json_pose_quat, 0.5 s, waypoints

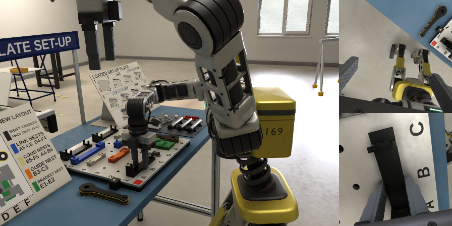R 331 -92 899, 0 0 -100, -91 41 0, 29. L 334 226 1313, 0 0 -100, 0 -100 0, 110. Base. Camera 150 864 1403, 7 -95 -31, -100 -6 -4
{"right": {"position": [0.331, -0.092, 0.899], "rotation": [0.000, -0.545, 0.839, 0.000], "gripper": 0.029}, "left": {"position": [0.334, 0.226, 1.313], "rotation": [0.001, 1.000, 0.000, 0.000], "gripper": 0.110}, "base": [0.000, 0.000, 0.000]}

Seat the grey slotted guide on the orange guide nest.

{"right": {"position": [0.331, -0.092, 0.905], "rotation": [0.000, -0.547, 0.837, 0.000], "gripper": 0.044}}
